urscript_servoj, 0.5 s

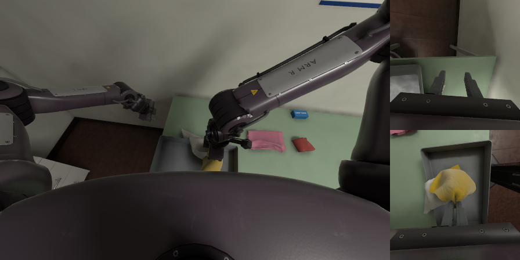R joints 113 21 -120 135 -61 0 118, 291 -74 338, 2 -1 -100, -99 16 -2, 5. L joints 85 45 -120 87 -39 -13 30, 567 250 200, 34 -6 -94, 92 -17 34, 40. Torso joints 939. Base. Head 0 62. Camera 121 2 850, 47 0 -88, 0 -100 0
servoj([1.9807, 0.3579, -2.0920, 2.3551, -1.0594, 0.0086, 2.0591]) # right
rq_move(243) # right
servoj([1.4810, 0.7909, -2.0940, 1.5195, -0.6773, -0.2188, 0.5191]) # left
rq_move(162) # left
set_torso([0.939])
set_base([0.000, 0.000, 0.0000])
set_head([0.0008, 1.0822])

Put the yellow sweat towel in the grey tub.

servoj([1.8405, 0.2799, -2.1614, 2.3440, -0.9900, -0.1087, 2.0966]) # right
rq_move(245) # right
servoj([1.4800, 0.7907, -2.0943, 1.5189, -0.6760, -0.2187, 0.5185]) # left
set_base([0.000, 0.000, -0.0005])
